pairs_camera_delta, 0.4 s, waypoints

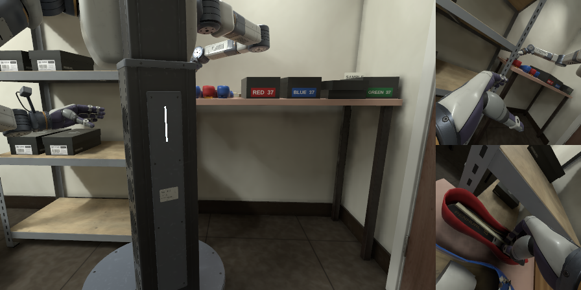R -194 -277 1325, -3 94 33, -100 -5 8, 0, tips 15 38 124, 16 55 126, 7 45 63, -10 43 56, -22 42 51. L -425 -96 866, 95 19 23, 10 53 -84, 96, tips 15 12 123, 21 -106 124, 4 -106 125, -13 -107 122, -28 -104 102. Base. Camera 854, 0 -98 -21

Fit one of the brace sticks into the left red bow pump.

R: position x=-1 y=+2 z=-2 rotation rx=+11.8 ry=+3.1 rz=+0.0 thumb thumb_x=+1 thumb_y=+9 thumb_z=-3 index index_x=+2 index_y=-9 index_z=-4 middle middle_x=+0 middle_y=+0 middle_z=+0 ring ring_x=+0 ring_y=+0 ring_z=+0 little little_x=+0 little_y=+0 little_z=+0 | L: position x=+0 y=+0 z=+0 | base forward=+0 left=+0 turn_left=+0.0
